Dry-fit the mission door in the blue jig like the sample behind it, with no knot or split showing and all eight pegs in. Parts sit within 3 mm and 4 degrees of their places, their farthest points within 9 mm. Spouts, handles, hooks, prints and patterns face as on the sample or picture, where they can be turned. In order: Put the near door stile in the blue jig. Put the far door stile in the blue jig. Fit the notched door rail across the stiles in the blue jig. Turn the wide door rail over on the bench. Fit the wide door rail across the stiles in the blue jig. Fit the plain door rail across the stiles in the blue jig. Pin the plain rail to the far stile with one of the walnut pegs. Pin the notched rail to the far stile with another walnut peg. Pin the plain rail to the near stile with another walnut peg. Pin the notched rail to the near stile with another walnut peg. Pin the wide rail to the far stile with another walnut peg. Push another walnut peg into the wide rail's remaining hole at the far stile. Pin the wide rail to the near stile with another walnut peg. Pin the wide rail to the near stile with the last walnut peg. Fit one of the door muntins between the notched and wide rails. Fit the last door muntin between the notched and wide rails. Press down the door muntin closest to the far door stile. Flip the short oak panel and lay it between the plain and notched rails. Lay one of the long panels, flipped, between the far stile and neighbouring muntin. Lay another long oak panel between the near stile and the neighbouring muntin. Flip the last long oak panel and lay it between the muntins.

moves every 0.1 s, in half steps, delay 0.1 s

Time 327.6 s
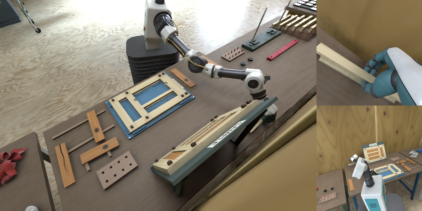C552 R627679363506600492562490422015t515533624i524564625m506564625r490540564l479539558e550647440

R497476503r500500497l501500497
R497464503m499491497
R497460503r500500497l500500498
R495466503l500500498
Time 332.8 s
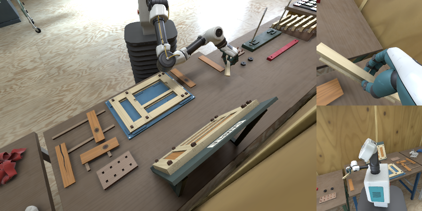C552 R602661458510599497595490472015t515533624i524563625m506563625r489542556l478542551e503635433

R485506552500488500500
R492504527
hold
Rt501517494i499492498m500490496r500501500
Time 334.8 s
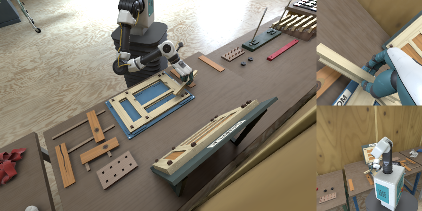C552 R527663419508599493575490435015t515533624i524563625m506563625r490543556l478542551e436651446

B478496426
B481496435
B483497443
B486497452
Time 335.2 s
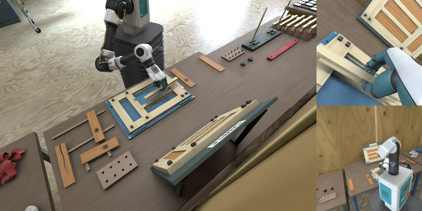C552 R491662410506599492560489421015t515533624i524563625m506563625r490543556l478542551e407650456

B489498461
B492498473
B495499485
hold
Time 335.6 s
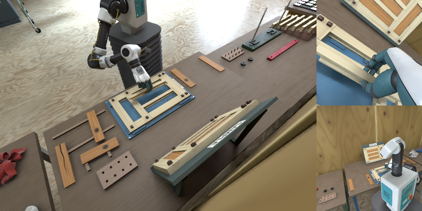C552 R473662409506599491552489415015t515533624i524563625m506563625r490543556l478542551e392650464

hold
hold
hold
hold
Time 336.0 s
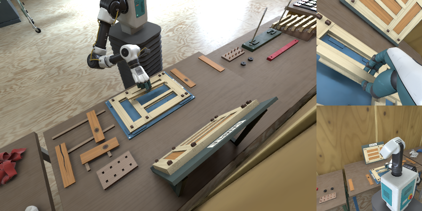C552 R473663408505599491552490415015t515533624i524563625m506563625r490543556l478542551e391651465

hold
R511500517502496502500
R522506529503492503500
R530514539503490503500
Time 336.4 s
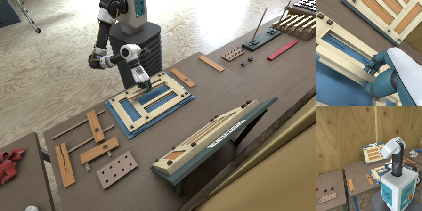C552 R475663411505600492554491416015t515533624i524563625m506563625r490543556l478542551e396655467

R532520542503490503500
R520526529503492503500
R509528514
R502518502
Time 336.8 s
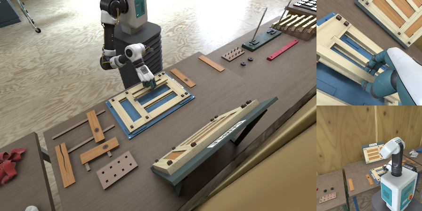C552 R479668416503600495558494419015t515533624i524563625m506563625r490543556l478542551e405662476

R500506502
hold
hold
hold
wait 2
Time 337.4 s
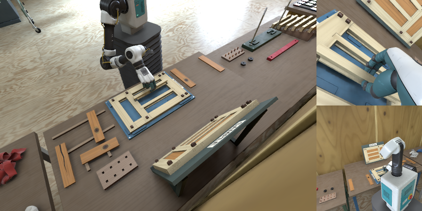C552 R478670416503600495558494419015t515533624i524563625m506563625r490543556l478542551e405663477

R502498498
hold
R504498499
hold
hold
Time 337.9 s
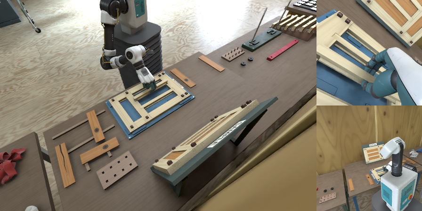C552 R479670416503600495558494419015t515533624i524563625m506563625r490543556l478542551e405663477

hold
R499500504498502500500
R499502504498504498500
hold
hold
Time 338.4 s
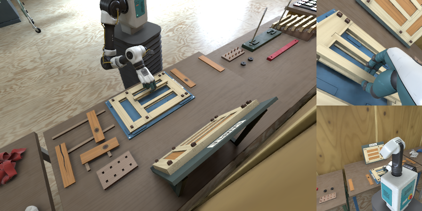C552 R479671416504600494557493418015t515533624i524563625m506563625r490543556l478542551e405663478

hold
R502502502
R501506504
R501508504
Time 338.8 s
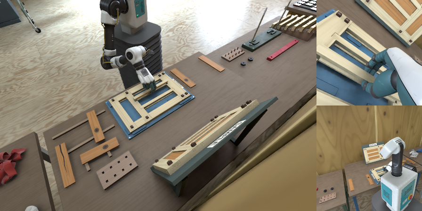C552 R479671416504600494557493418015t515533624i524563625m506563625r490543556l478542551e405663479

R502506502
hold
hold
hold
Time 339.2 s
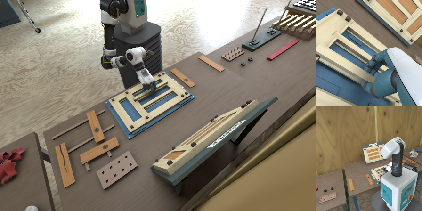C552 R479673416504600494557493418015t515533624i524563625m506563625r490543556l478542551e405664480

R502500502502500502500
R502502500503500503500
R502506500
R500510502
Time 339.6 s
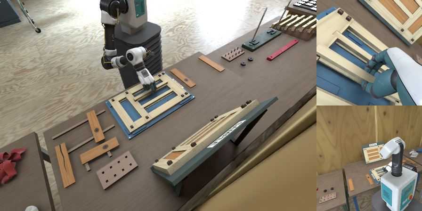C552 R479673416503600495557494418015t515533624i524563625m506563625r490543556l478542551e406664480

R500512502
R500510502
R502506502
hold
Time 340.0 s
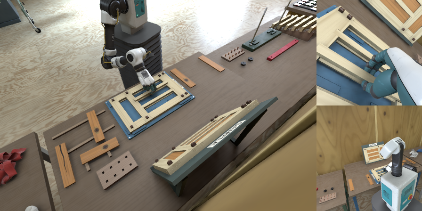C552 R479674416503600495557494418015t515533624i524563625m506563625r490543556l478542551e405664480

hold
R502502502t503517494
R502500502
R500498502
R499498504
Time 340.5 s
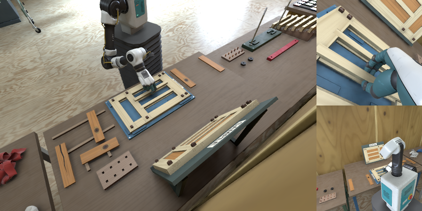C552 R479674416503600496557494418015t515533624i524563625m506563625r490543556l478542551e406664480

R502498502
R504500501
R504502499
hold
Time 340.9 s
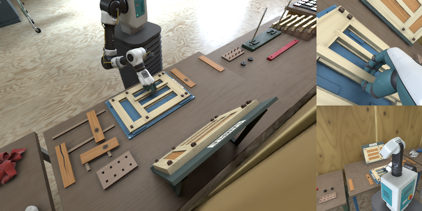C552 R479674416503600496557495418015t515533624i524562625m506563625r490543556l478542551e406664480

hold
R502500502
hold
R501500504
hold
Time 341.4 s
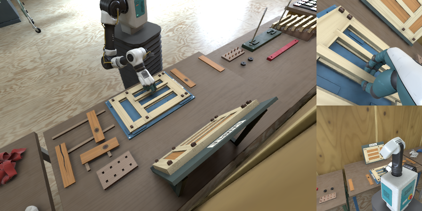C552 R479674416503600496557495418015t515533624i524562625m506563625r490543556l478542551e406664480

R503502503
R504502499
hold
R504504499502502500500
hold
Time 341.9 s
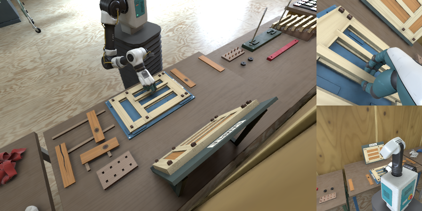C552 R479674416503600496557495418015t515532624i524562625m506562624r490543556l478542551e406664480

hold
hold
R502502500
R502500500
R502498500
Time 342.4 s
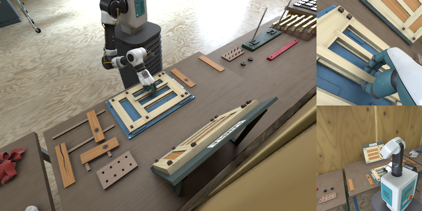C552 R479674416503600496556495417015t515532624i524562625m506562624r490543556l478542551e407664480

hold
hold
R502500502
R499500506
R498500508
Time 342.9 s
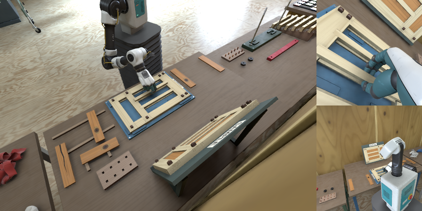C552 R479674416503600496556495418015t515532624i524562625m506562624r490543556l478542551e406664480

R499502506
R499504506
hold
hold
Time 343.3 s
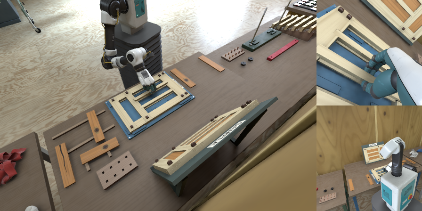C552 R479674416503600496556495418015t515533624i524562625m506562625r490543556l478542551e406664480

hold
R500500502
R500498502
R497498503
hold
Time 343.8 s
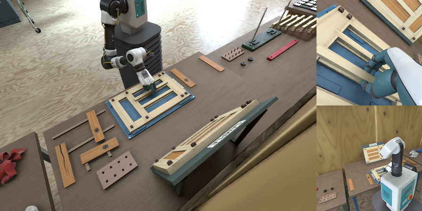C552 R478674416503600496556495418015t515533624i524562625m506563625r490543556l478542551e406664480

R497500503
R500502500
R502502498
R505502497
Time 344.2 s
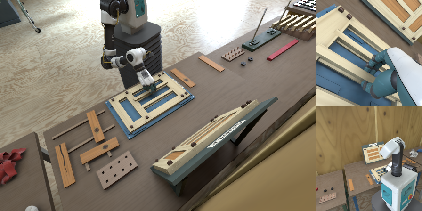C552 R478674416503600496556495418015t515533624i524562625m506563625r490543556l478542551e405664480

hold
R502504498
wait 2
R500502500
R500500502
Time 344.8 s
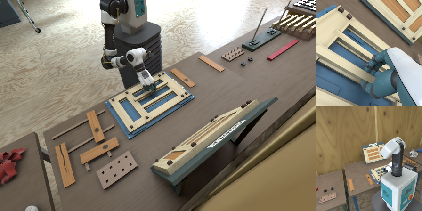C552 R479674416503600496556495418015t515533624i524562625m506562624r490543556l478542551e406664480

R499498504
R499498506
hold
R499500504
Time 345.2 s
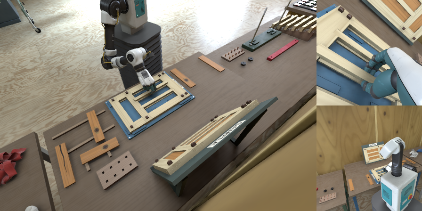C552 R478674416503600496556495418015t515533624i524562625m506562625r490543556l478542551e406664480

R502500500
R504500499
R505500495
R505500495
hold
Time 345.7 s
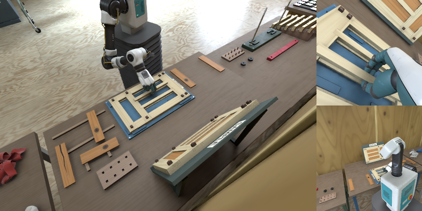C552 R479674416503600496556495417015t515532624i524562625m506562624r490543556l478542551e406664480

R502502498
hold
hold
R502500498
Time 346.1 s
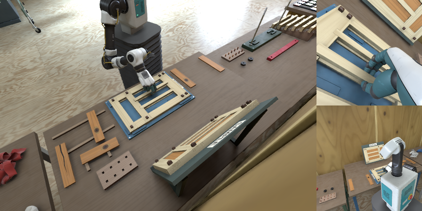C552 R479675416503600497556495417015t516532624i524561625m506562624r490543556l478542551e406664480

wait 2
R502500500
R500498502
R495498503
R493498503
R493500503
hold
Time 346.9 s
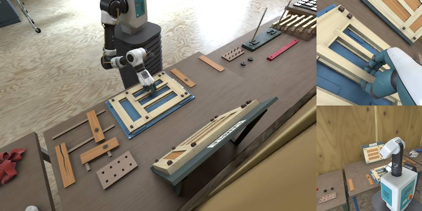C552 R478675416503600497556495418015t516532624i524562625m506562625r490543556l478542551e405664480

R498502502
R502504500
hold
hold
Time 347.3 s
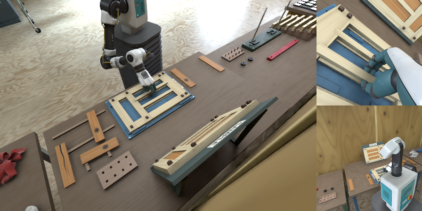C552 R478675416503600496556495418015t516533624i524562625m506562625r490543556l478542551e405664480

hold
R502496502
hold
hold
hold
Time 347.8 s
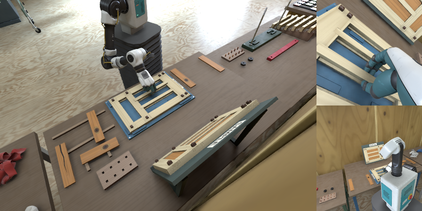C552 R478675416503600496556495418015t516533624i524562625m506562625r490543556l478542551e406664480

Rt501511497i499496498m500494497
Rt500502500i500499500m500499500
Rt500498500i500502500m500502500
Rt500496500i500504500m500504500
Rt500496500i500505500m500504500
Rt500497500i500503500
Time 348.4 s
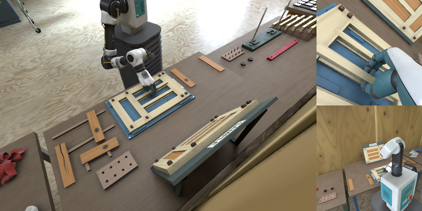C552 R478675416503600496556495417019t516530624i524564625m507565625r490543556l478542551e406664480

R502498502t500497500r500499502l501498503
Rt500497500i500501500m500501500r500498506l500499503
R502494502m500501500r500499505l501498506
R500482502r500499503l500499503
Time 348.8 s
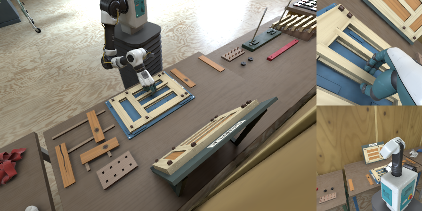C552 R478675416503600496556495417027t515526624i524568625m507568625r490541560l478541553e406664480

R500470500r500500502
R502464500r500500502l500500502
R502468502r500500502
R502480502r500500502
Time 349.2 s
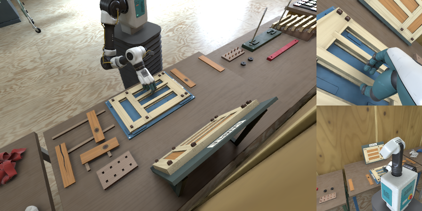C552 R478670416503600496556495417028t515525624i524568625m507568625r490541563l478540557e406663477

R502490502r500500502l501500502
Rr500500502
R502498502
Rr500499501l500499501
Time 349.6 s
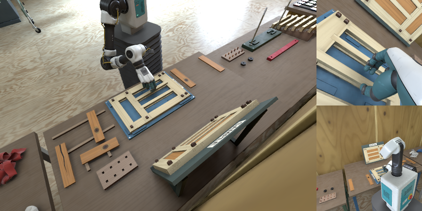C552 R478669416503600496556495417028t515525624i524568625m507568625r490541565l479540559e406663476

Rt499495502i500507501m500503501
Rt499477502i500526499m500516501r500498508l500500502
Rt499458495i499547491m499535497r498518537l500502522
Rt500448483i498551483m498550488r497559548l496531544
Rt500461483i497536484m497544485r497582532l490572533
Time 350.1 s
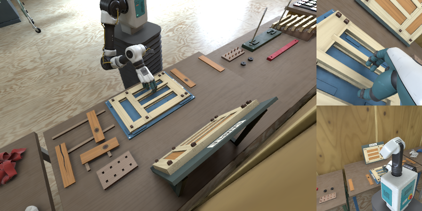C552 R478669416503600496556495417068t514505626i524593624m507584626r490539577l479538564e406663476

Rt500478486i498518489m498527487r500570506l490582504
Rt501491492i499507495m499512492l495555484
Rt501496496m500506496r501515493l500520485
Rt500500501i500496503m500497503r500502501l503501499
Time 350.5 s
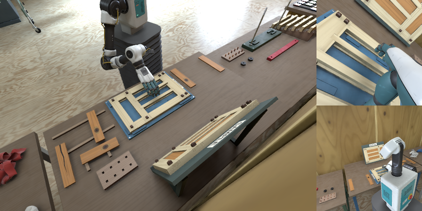C552 R478669416503600496556495417096t515465608i521629608m504627611r488622609l469617592e406663476

R505494497500496500500t500504504i500494505
R508490490500490500500t500505505i500494505m500494505l501498502
R517490479500476502500t500506504i500495504m500496503r500497503l500499501
R527496471502462502500t500505503m500497502
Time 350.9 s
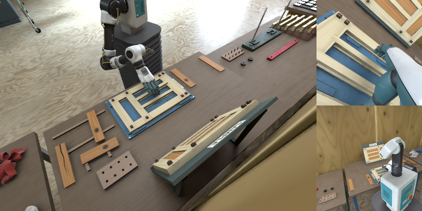C552 R479668414503600497560495420096t515468611i521624612m504624614r488624610l471619591e405660472

R533498472502450500500t500502501i500499500m500499500
R535498479502442500500t500505503i500496502m500497501
R535496491500438500500t500501501i500500501m500500501
R533496499500436502500t500504502i500497502m500498501
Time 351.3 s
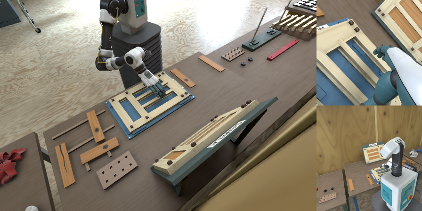C552 R485668409502600499584498446096t515473614i521620614m504621615r488622612l471619591e403653461

R531496509500436502500t500497499i500501500m500501500
R530496515502436502500t500498499
R528498520502436500500
R525498526500436500500
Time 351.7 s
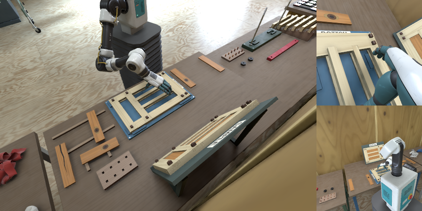C552 R491668410501600500598499481096t515472614i521620615m504621616r488622612l471619591e407651457

R521498533500436502500
R518496541500436502500
R513496552500438502500
R508498559498442502500
